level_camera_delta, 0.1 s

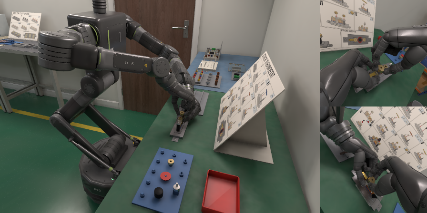R 93 424 696, 0 100 0, 99 0 13, 11, tips 14 32 124, 24 58 126, 6 59 125, -10 42 58, -22 41 52. L 98 456 698, -55 47 -69, -78 0 62, 6, tips 15 -31 125, 16 -61 125, 7 -44 65, -10 -42 57, -21 -41 52. Base. Camera 491, 1 50 87, 100 -1 0

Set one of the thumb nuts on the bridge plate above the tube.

R501500500500545500489t504508498i499495498m500498499r500501499l500500499 L500500500500500500494t499492498i501504499m500500500r500500500l500500500 B500500500
